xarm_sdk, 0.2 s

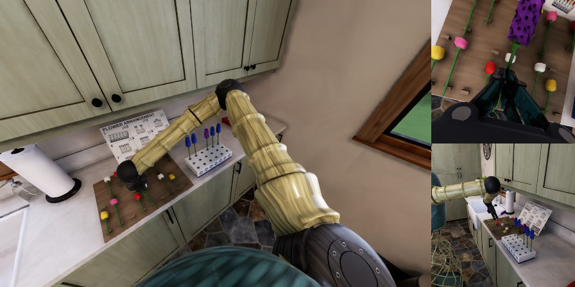R 689 57 125, 40 5 -92, 13 -99 0, 5. Base. Camera 122 -46 770, 65 -41 -64, -53 -85 0
arm.set_servo_cartesian([689.3, 57.0, 125.0, 180.0, -23.6, 7.7])
arm.set_gripper_position(37)
base.move(0.0, 0.0, 0.0)

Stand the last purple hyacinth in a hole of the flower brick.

arm.set_servo_cartesian([692.7, 5.1, 137.8, 179.7, -32.5, 7.9])
arm.set_gripper_position(1)
